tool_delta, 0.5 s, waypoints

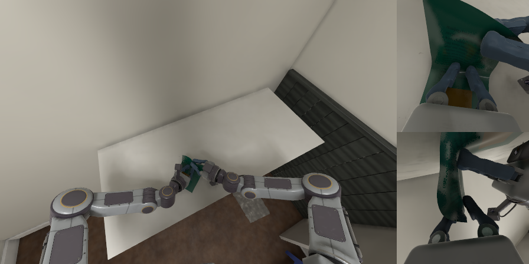R -18 596 176, -83 24 50, -51 3 -86, 1. L -42 659 166, 44 53 73, 86 0 -51, 12. Base. Head -6 60. Camera 1603, 0 87 50, 100 0 0

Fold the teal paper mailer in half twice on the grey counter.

R503501501500500500499 L463456453495499503500 B500500500 E499500
